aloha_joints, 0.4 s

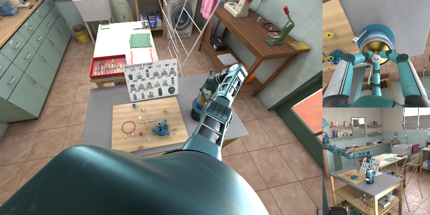R joints 0 58 42 40 -98 96, 650 70 244, 0 0 -100, 0 -100 0, 19, tips 0 -17 152, 15 9 152, -16 9 152. Torso joints 764. Base. Head 34 57. Camera 88 40 866, 45 31 -84, 56 -83 0
[0.002, 1.004, 0.738, 0.704, -1.707, 1.678, 0.13, 0.000, -0.017, 0.152, 0.015, 0.009, 0.152, -0.016, 0.009, 0.152, 0.764, 0.000, 0.000, 0.000, 0.600, 0.999]

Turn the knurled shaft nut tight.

[-0.030, 0.802, 1.169, 0.497, -1.474, 2.389, 0.02, 0.000, 0.006, 0.138, -0.013, -0.008, 0.131, 0.013, -0.008, 0.131, 0.764, 0.000, 0.000, 0.000, 0.599, 0.999]
